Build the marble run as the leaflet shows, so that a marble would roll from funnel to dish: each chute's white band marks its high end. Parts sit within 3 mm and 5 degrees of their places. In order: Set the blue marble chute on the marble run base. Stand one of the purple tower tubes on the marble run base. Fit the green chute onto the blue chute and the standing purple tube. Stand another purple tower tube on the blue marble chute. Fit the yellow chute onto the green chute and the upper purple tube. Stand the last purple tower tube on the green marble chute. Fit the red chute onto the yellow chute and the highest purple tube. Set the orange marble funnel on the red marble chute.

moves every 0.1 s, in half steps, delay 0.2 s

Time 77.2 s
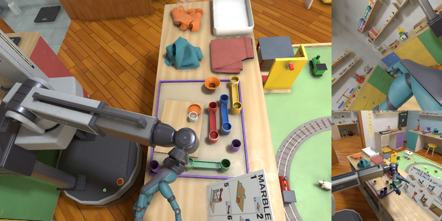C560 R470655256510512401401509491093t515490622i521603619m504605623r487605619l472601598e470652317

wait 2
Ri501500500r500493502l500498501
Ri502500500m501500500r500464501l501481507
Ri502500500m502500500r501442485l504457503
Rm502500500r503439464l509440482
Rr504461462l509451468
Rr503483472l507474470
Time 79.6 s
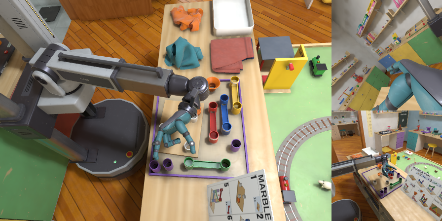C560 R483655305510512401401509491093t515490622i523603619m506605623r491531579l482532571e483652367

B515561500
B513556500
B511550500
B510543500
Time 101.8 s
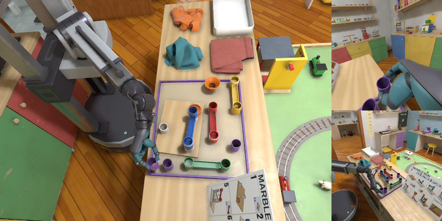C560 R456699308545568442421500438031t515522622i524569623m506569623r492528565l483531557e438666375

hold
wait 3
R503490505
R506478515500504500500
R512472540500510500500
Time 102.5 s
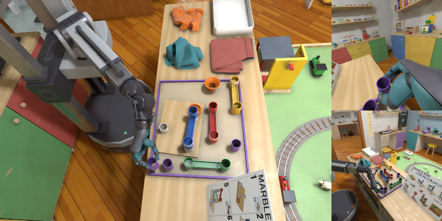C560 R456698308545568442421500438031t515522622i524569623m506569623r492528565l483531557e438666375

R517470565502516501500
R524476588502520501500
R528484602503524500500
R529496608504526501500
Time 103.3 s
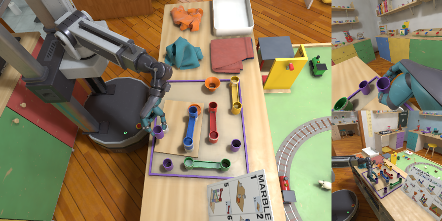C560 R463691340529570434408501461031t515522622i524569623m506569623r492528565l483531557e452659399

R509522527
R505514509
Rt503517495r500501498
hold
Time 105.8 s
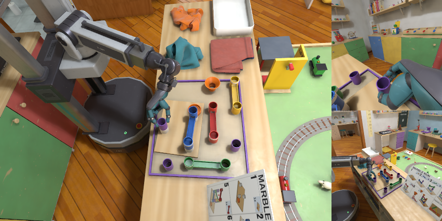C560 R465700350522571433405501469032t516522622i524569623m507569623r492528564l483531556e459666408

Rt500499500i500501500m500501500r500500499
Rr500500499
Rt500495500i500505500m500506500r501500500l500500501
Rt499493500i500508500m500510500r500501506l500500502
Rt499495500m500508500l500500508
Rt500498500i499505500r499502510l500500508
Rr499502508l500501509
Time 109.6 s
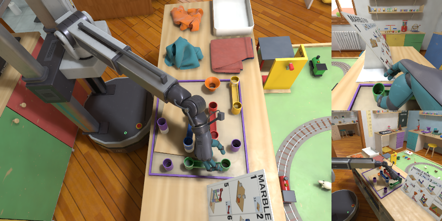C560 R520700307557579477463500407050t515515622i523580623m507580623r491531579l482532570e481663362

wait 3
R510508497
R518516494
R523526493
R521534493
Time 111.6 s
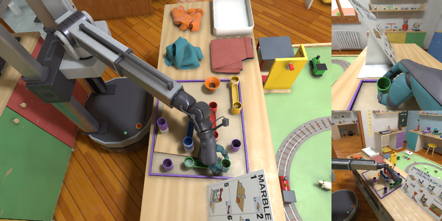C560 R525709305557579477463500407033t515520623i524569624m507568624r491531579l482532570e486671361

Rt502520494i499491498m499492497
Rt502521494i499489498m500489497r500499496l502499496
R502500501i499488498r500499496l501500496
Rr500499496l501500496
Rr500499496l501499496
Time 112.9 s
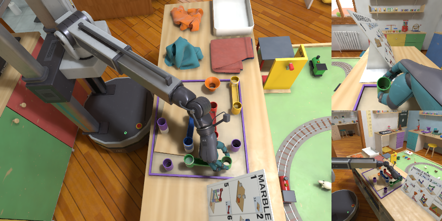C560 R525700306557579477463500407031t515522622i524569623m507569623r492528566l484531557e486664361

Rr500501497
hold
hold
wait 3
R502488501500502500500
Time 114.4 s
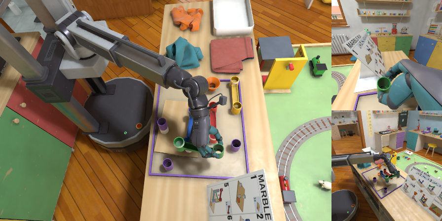C560 R515679312551580468447500415031t515522622i524569623m506568623r492529564l483531556e483646368

R430504549505540504500
R433518546505538504500t501521494
R441526542505534504500
R459528529502524504500
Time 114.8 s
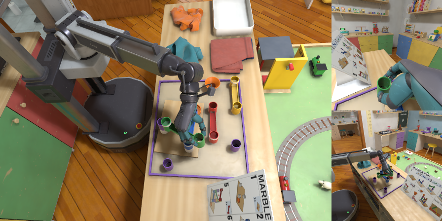C560 R499678322539582457425501434031t516523622i523569623m507568623r492529564l483531556e480642378

R480526515500512503500
R493516505
R499506502502502501500t500515496i499492499m499493498
hold
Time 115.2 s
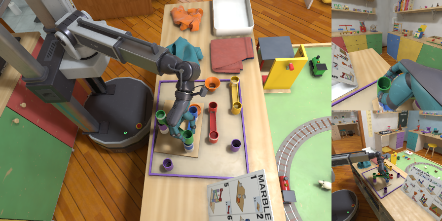C560 R491683327532582453417501445031t516523622i523569623m507568623r492529564l483531556e477646383

hold
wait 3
R502502501
R503506500502498501500
R503508500
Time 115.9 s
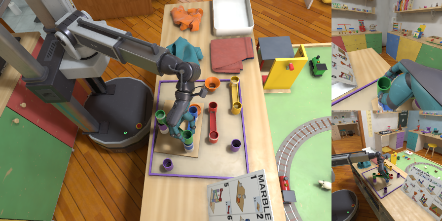C560 R491683327531583453416501445031t516523622i523569623m506569623r492529564l483531556e478647383

R501508498
R500510500502500501500
R502510501
R502510501
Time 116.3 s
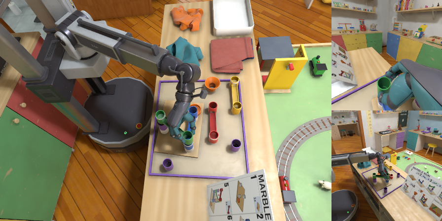C560 R491685327531583454417501445031t516523622i523569623m506569623r492529564l483531556e478648383

R502510501
hold
R502500501t500517495i499490498m500491497
Rt499518495i499489498
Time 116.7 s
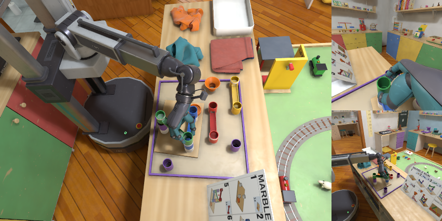C560 R491687327531584455417500445031t516523622i524569623m506568623r492529564l483531556e478649383

hold
hold
hold
hold
R502494501t500520495m500491497
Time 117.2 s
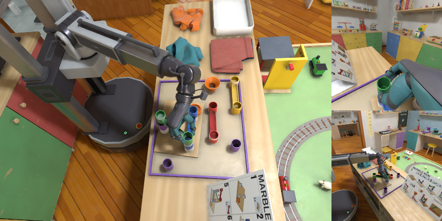C560 R491687327531584455417501445031t516523622i524569623m506568623r492529564l483531556e478649383

R502490501t500521494i498489498m500490497
R502486501
R500488500t501515496i499493499m500493498
R500492500i499493498
hold
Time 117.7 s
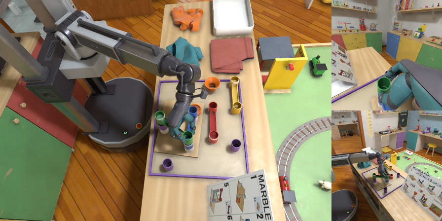C560 R491685327531584455417501445031t514522622i523568623m507568623r492529564l483531556e478648383

hold
hold
hold
hold
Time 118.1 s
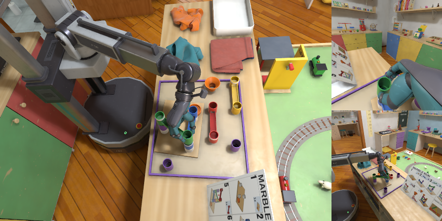C560 R491684327531584455417501445031t514522622i523569623m507569623r492529564l483531556e478647383

hold
R503500500498496499500
R501500498497494498500
R500500500497494498500
R500500500497494498500
hold
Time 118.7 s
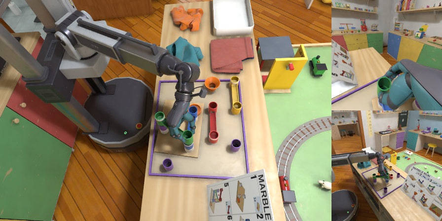C560 R491684327533583455418501443031t514522622i523569623m507569623r492529564l483531556e477647383

hold
hold
Rt502515496
hold
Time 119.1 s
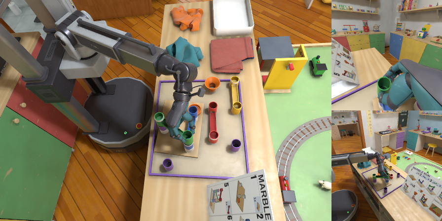C560 R491684327535582454420501441031t515522622i523569623m507568623r492529564l483531556e475648384

hold
hold
hold
R503500500500502503500
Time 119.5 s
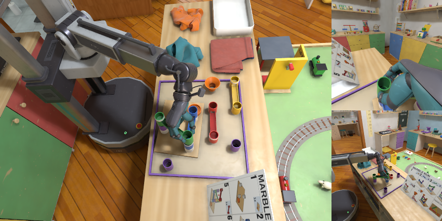C560 R491684327535582454419501441031t516522622i523569623m507568623r492529564l483531556e475648384

R503500500505506504500
R503504500505508504500
R500508500
R500510500
R500510500
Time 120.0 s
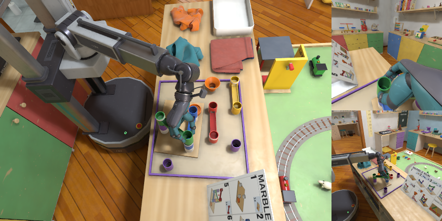C560 R491684327531583455417501444031t516522622i523569623m507568623r492529564l483531556e477647383

R503512500t501516496i499492499m499492497
R503500500t500518495i499491499m499491497
hold
R501500498
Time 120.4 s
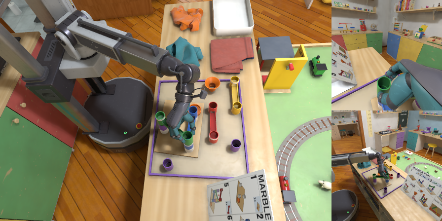C560 R491685327531583454417500444031t516522622i524569623m507568623r492529564l483531556e477648383

hold
hold
hold
R503498500t500515496i499492498m500493497
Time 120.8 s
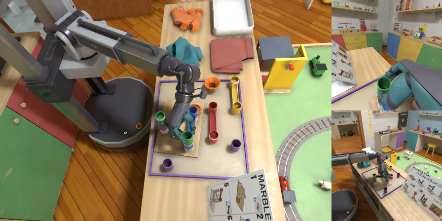C560 R491685327531584455417500444031t516522622i524569623m506568623r492529564l483531556e477648383

R503494500
R502492501
R500492500t501515496
hold
hold
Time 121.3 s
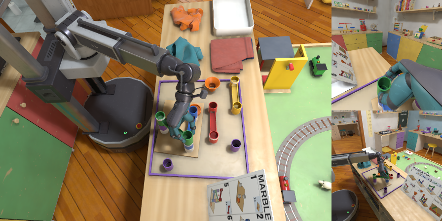C560 R491684327531584455417500444031t515522622i524568623m506568623r492529564l483531556e477647383

hold
hold
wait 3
R502500501503502500500
R502500501504504501500
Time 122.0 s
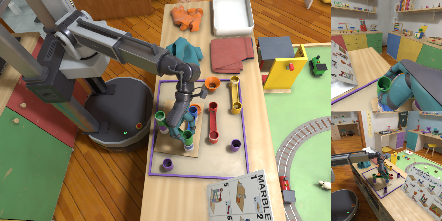C560 R491684327531584455417500444031t515522622i524568623m506568623r492529564l483531556e477647383

R502500501506504502500
R502500501506504502500
hold
R503500500
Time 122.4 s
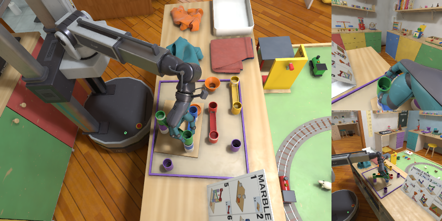C560 R491684327530585456416501446031t515522622i524568623m506568623r492529564l483531556e479646382

hold
hold
hold
hold
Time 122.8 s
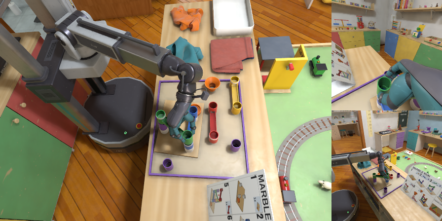C560 R491684327529586457415502447031t515522622i524568623m506568623r492529564l483531556e479645381

hold
R500502500
R500504500501498498500
R500506500
R500508500
R503508500
R503508500
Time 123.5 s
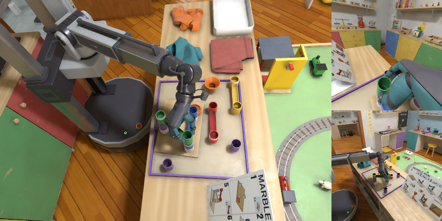C560 R491685327530586458416503446031t515522622i524568623m506568623r492529564l483531556e478646381

R502512501t502518496m500492498
R503500500t502521494i498490498m500491497
R503498500t502522493
Rt502521494m499490497
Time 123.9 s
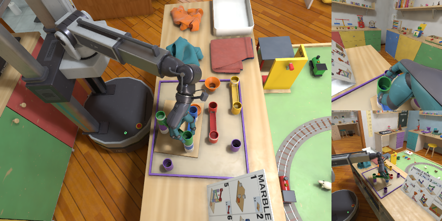C560 R491686327530585458416503446031t516522622i524568623m507568623r492529564l483531556e478647381

hold
hold
hold
R500496500
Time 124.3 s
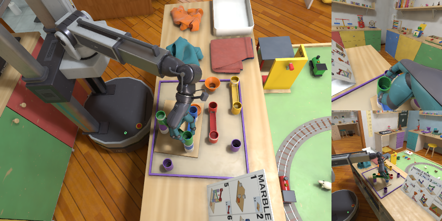C560 R491685327530586458416503446031t515523622i523569623m506568623r492529564l483531556e479646381

R500490500
Rt501518495i499490498m500491497
R503496500t501514497i500492499m500493498
hold
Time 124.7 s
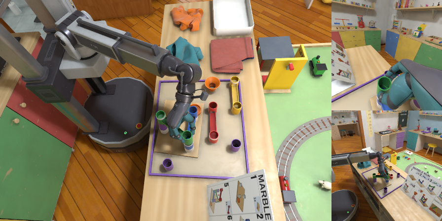C560 R491684327530586458416503446031t516523622i523569623m506568623r492529564l483531556e478646381

hold
Rt501515496
hold
hold
R502500501503500500500
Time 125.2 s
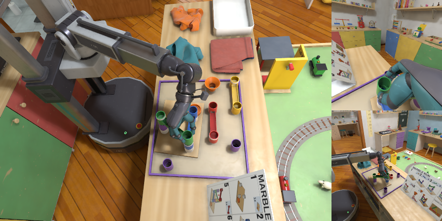C560 R491684327530586458416503446031t515522622i524569623m507568623r492529564l483531556e479645381

R499502502503498500500
R499504502504498498500
R499504502504498498500
R499502502504498498500
hold
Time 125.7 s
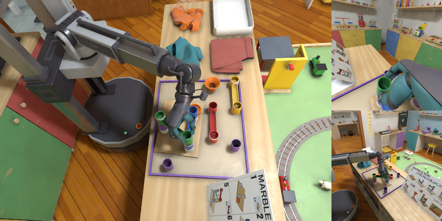C560 R491684327531586460416505445031t515522622i524569623m507568623r492529564l483531556e478645380

hold
hold
hold
hold
hold
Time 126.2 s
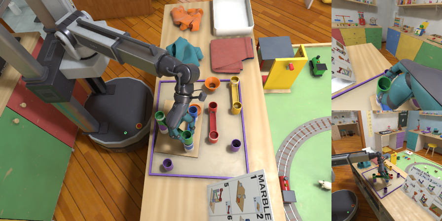C560 R491685327532587462417506445031t515522622i524569623m507568623r492529564l483531556e477645380

hold
R503502500502500501500
R503504500
R503508500502500504500
R503508500503500505500
R504508498
R503508500503500502500
